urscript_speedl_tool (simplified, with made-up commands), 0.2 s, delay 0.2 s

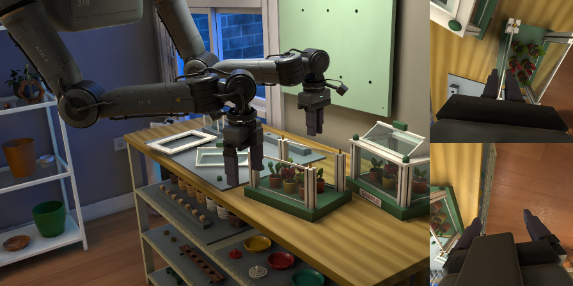R 40 433 1039, 0 100 0, -59 0 -81, 94. L 267 444 1357, 0 100 0, -76 0 -65, 19. Base. Camera 643, -2 32 95, 100 7 0

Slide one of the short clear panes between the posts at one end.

right: speedl(in_tool([0.000, 0.000, 0.000, 0.00, 0.00, 0.00]), a=5)
right: rq_move(0)
left: speedl(in_tool([-0.237, -0.061, 0.009, -0.01, -0.03, 0.07]), a=5)
left: rq_move(204)
set_base([0.000, 0.000, 0.00])
